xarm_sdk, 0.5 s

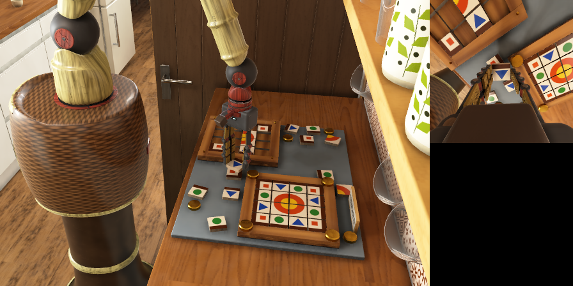R 477 -111 86, -1 -1 -100, 77 -64 0, 45. Base. Camera 385 -1160 843, 2 83 -55, 100 -2 0
arm.set_servo_cartesian([477.0, -111.1, 86.1, -180.0, 0.6, 50.0])
arm.set_gripper_position(289)
base.move(0.0, 0.0, 0.0)

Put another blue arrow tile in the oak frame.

arm.set_servo_cartesian([514.9, -33.9, 85.7, -179.7, 0.1, 28.3])
arm.set_gripper_position(238)
base.move(-0.1, -0.2, 0.0)
